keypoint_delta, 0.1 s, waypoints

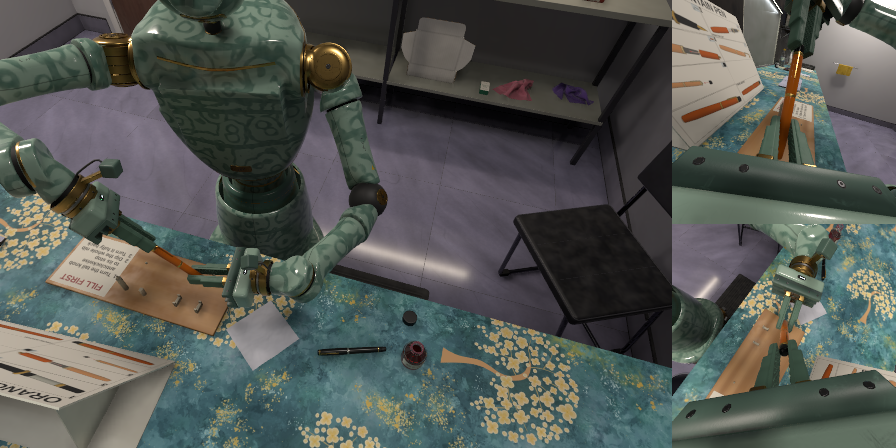R -326 601 420, 58 81 -6, 37 -33 -87, 13. L -258 698 411, -99 9 9, 9 2 100, 13. Base. Camera 1563, 2 79 61, 100 -3 0

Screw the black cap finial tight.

R500500499509494499494505501 L500499500498500489500501514 B500500500
